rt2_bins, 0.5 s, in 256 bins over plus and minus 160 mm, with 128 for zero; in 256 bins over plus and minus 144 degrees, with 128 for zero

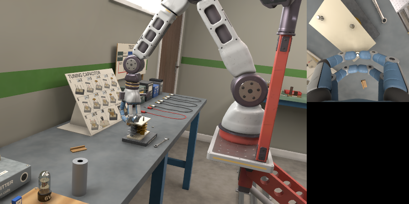R 704 49 93, 1 0 -100, -74 68 -1, 5, tips 18 -10 130, 18 11 130, -18 6 130, -18 -7 130. Base. Camera 281 1070 442, 29 -93 -22, -94 -32 9

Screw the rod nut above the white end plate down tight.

0 131 123 128 128 128 108 255 128 128 128 128 128 128 128 128 128 128 128 128 128 128 128
